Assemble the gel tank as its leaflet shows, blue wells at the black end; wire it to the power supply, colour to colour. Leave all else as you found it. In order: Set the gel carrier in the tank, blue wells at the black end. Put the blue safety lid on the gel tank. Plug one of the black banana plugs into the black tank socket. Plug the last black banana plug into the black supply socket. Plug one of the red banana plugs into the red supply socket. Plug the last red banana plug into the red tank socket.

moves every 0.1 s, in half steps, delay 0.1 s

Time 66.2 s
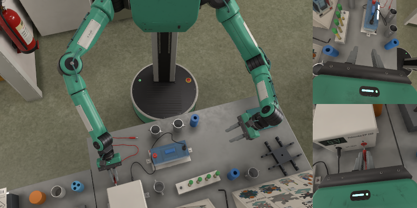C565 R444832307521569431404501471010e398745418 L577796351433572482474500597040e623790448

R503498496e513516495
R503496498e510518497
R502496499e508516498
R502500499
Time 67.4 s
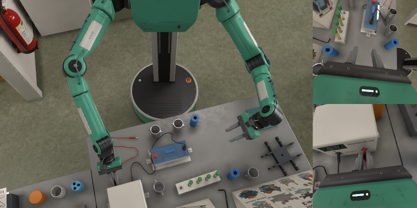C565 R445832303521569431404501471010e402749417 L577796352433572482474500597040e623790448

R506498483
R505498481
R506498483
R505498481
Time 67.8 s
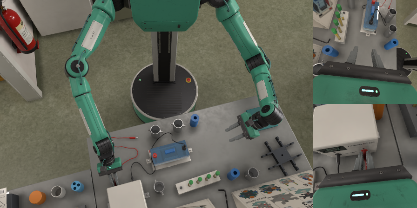C565 R446832302521571432404501471010e404750416 L577796352433572482474500597040e623790448

R506498483
R504498491
R503498496
R502498499
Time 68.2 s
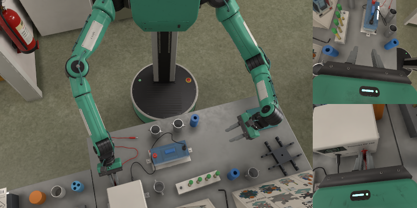C565 R446832302521570432404501471010e404750416 L577796351433572482474500597040e623790448

R503498498
hold
hold
R504498503
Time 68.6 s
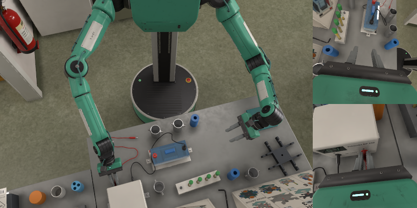C565 R446832302521570432404500471010e404750416 L577796352433572482474500597040e623790448

R501498506
R500498509
hold
hold
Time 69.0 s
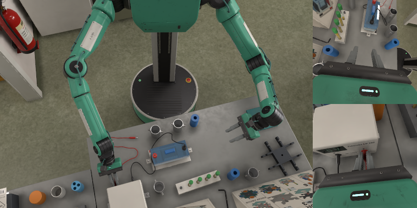C565 R446832302521569431404500471010e403749416 L577796351433572482474500597040e623790448

R502498508500500500540
hold
hold
hold
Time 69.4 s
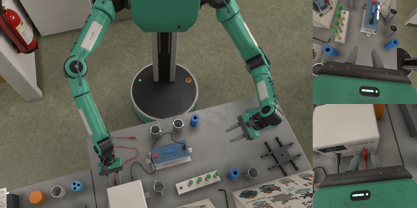C565 R446833302521569431404500471044e403749416 L577796351433572482474500597040e623790448

hold
hold
R499494507
R494478522
R490464540500498500500e461462512
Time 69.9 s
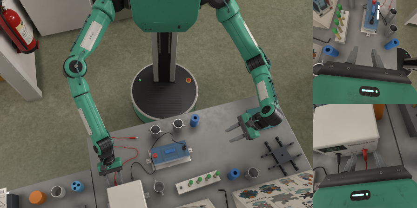C565 R446832303521569431404501471050e402749417 L577796351433572482474500597040e623790448

R492458555500492500500e449458519
R499462564500484500500
R506478565500474500500e449482528
R515494560502466499500e464492522
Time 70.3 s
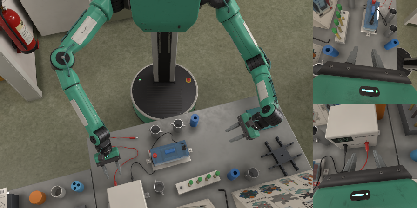C565 R444824314527569433407500463050e390740421 L577796352433572482474500597040e623790448

R521502559502462499500
R524502560501460502500
R521502562501460502500
R518498561500460500500
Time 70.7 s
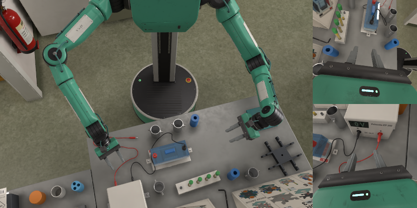C565 R449824326544570444421500438050e382741427 L577796351433572482474500597040e623790448

R518498561500460500500
R520500560500460500500
R519500558501460502500
R517500559501462502500
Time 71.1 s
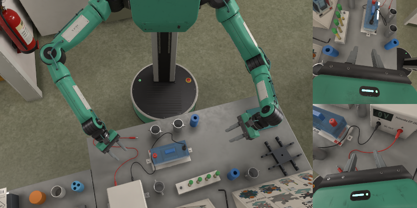C565 R452824339558570459443500418050e374750435 L577796351433572482474500597040e623790448

R518500561500462500500
R516502562500460500500
R515500560501460502500
R515500560501462502500
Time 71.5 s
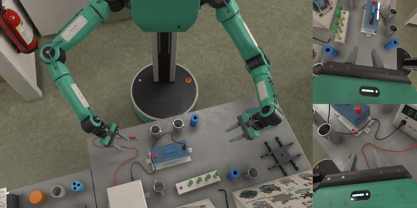C565 R456825352567571478469500405050e372755439 L577796351433572482474500597040e623790448

R516500557501462502500
R514502554501464502500
R510510543500474500500
R507520528500484500500
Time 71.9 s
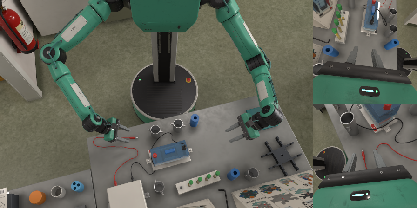C565 R459825363570572497495500400050e371757440 L577796351433572482474500597040e623790448

R503514514
R501504506
hold
hold
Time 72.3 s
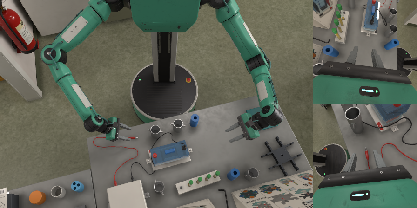C565 R459828366570572500500500400050e372758440 L577796351433572482474500597040e623790448

R498498501500498500500
hold
R505508502500500500471e510500490
R513524499
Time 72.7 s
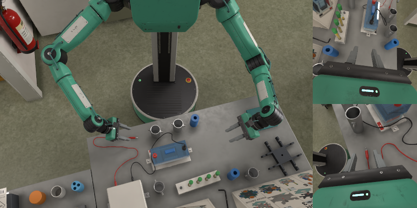C565 R460829366570572501501500400050e372758440 L577796351433572482474500597040e623790448

R515534498
R512536498500498500500
R509532500
R504528503
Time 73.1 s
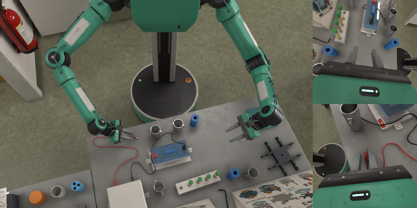C565 R462836365570572502502500400021e375761438 L577796351433572482474500597040e623790448

R499518503
hold
hold
hold
R499500503500500500479
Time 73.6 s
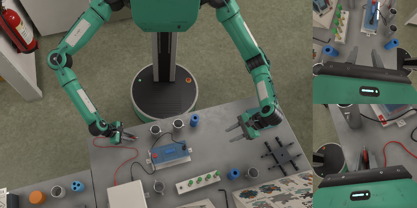C565 R463839365570571501502500400021e377764438 L577796351433572482474500597040e623790448

hold
hold
hold
R501496502501500502500
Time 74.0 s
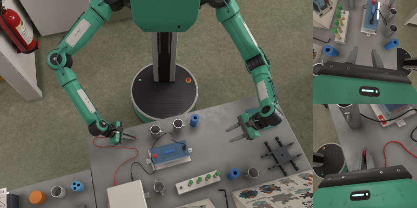C565 R463839365570571501502500400009e377764438 L577796351433572482474500597040e623790448

R501476502499498503500
R503454501500494504500
R504456500500484512500
R506470499498474517500
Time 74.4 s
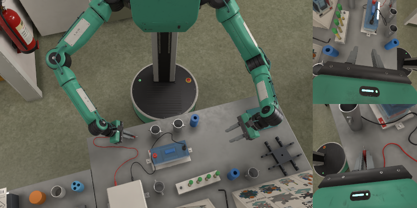C565 R463833365568574504505500400009e377759436 L577796351433572482474500597040e623790448

R508480498497468520500
R507482496496468521500
R507480496496468521500
R506480494493470520500
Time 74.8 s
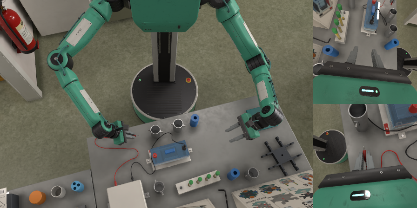C565 R464830364556582515525500403009e382755430 L577796351433572482474500597040e623790448

R508480493493470520500
R508482493491468521500
R509480491490468519500e545468466
R509480491489468517500e543468469
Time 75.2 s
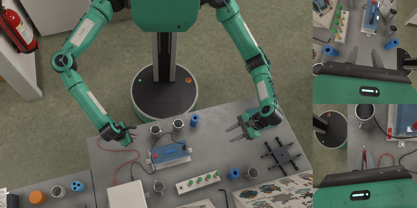C565 R466826362538590521547500412009e390750423 L577796351433572482474500597040e623790448

R510480490486468517500e537478477
R510480490486470517500e535484481
R509480488485470515500e537478477
R511480487485468515500e537478480
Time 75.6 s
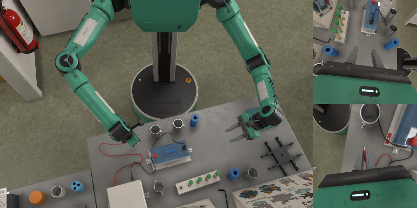C565 R468822360521596519567500426009e397743418 L577796351433572482474500597040e623790448

R511480487484468513500e531482485
R511482487483468514500e531480485
R510482485482470512500
R515482485481470511500
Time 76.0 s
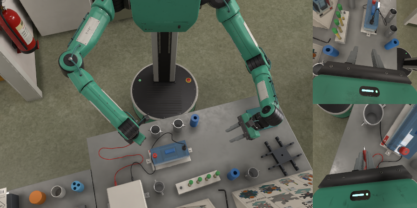C565 R471818356505599509585501447009e404737414 L577796351433572482474500597040e623790448

R514482483480468509500
R514482483482468508500
R514484483481470506500
R514484483480470504500
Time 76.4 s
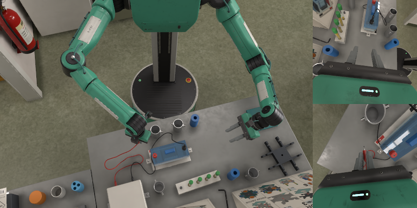C565 R474814351498600495595500468009e407733413 L577796351433572482474500597040e623790448

R515484485480468504500
R516484484480468504500
R516486484479470503500
R516486484478470501500
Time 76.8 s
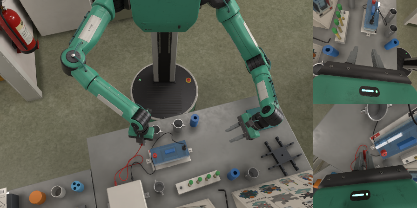C565 R478811347498598479600501492009e407730413 L577796351433572482474500597040e623790448

R515488482478468498500
R516488484478468498500
R517490486477468497500
R518490488479468496500
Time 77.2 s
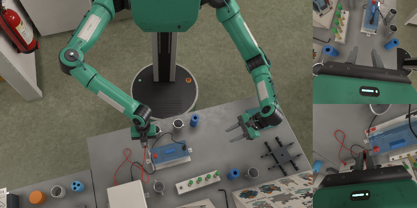C565 R481809344504594465599500513009e405730414 L577796351433572482474500597040e623790448

R517490489481470495500
R518490488480470493500
R518492488479468491500
R517492489479468491500
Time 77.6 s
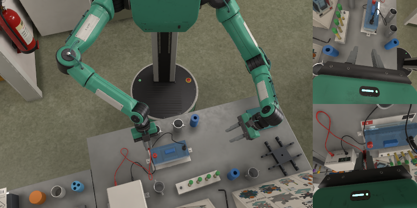C565 R486808341517587454593500536009e401731415 L577796351433572482474500597040e623790448

R516492491481470490500
R516492491483470489500
R516494491483470486500
R515496494484472488500
